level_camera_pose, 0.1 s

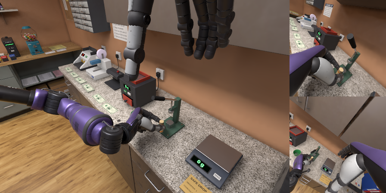R 48 118 334, 0 100 0, 76 0 64, 168, tips 26 -19 216, 37 182 218, 7 183 219, -22 184 213, -49 181 180. L 68 590 605, 81 53 25, 29 0 -96, 8, tips 25 -55 217, 28 -100 219, 12 -79 110, -18 -75 98, -38 -73 89. Camera 697, -2 56 83, 100 3 0
R512530333500600500576500564168t500500500i500500500m500500500r500500500l500500500 L517648401581553525529500404008t500500500i500500500m500500500r500500500l500500500

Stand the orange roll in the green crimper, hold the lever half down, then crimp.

L522648410580553528533500406000t503485497i502515495r500499500l501500500
